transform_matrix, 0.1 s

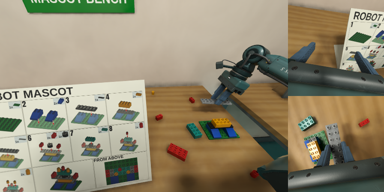R 427 -466 99, 11 33 -94, 93 -36 -1, 31. L 373 355 208, 74 -34 -57, -42 -91 -1, 110. Base. Camera 114 -27 415, 79 -25 -57, -30 -95 0
right matrix: 0.340 0.933 0.114 0.427 0.874 -0.359 0.328 -0.466 0.347 -0.012 -0.938 0.099; gripper: 0.031
left matrix: 0.518 -0.422 0.744 0.373 -0.247 -0.906 -0.343 0.355 0.819 -0.006 -0.574 0.208; gripper: 0.110
base: 0.000 0.000 0.000

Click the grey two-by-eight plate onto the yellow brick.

right matrix: 0.255 0.963 0.082 0.420 0.902 -0.268 0.337 -0.469 0.347 -0.012 -0.938 0.097; gripper: 0.000
left matrix: 0.518 -0.422 0.744 0.373 -0.247 -0.907 -0.343 0.355 0.819 -0.006 -0.574 0.208
